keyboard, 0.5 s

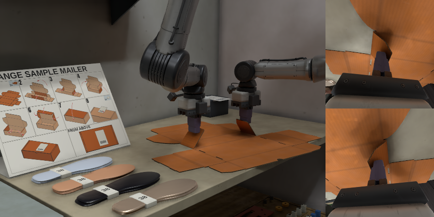R 292 333 1462, 0 100 0, 83 0 55, 0. L 100 333 1335, 0 100 0, 83 0 55, 0. Base. Camera 1193, 0 20 98, 100 1 0

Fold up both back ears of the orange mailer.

R> d19 r30 w10 z34 L> a17 r29 s14 z34
